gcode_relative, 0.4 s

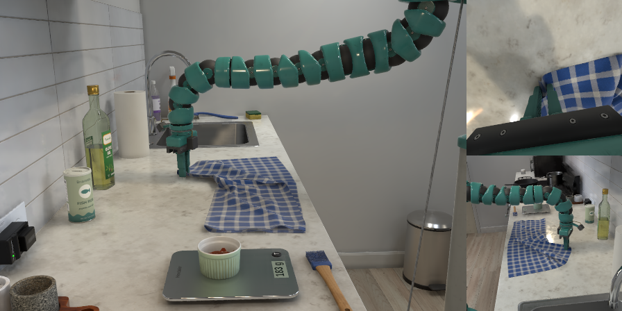R 478 -741 927, -2 -1 -100, -94 -35 3, 12. Camera 1352 333 1327, -69 -68 -25, -70 72 -2

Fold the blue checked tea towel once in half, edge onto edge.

G91 G1 X-2.0 Y-0.9 Z0.6 A0.0 B-0.5 C0.0 S15.7
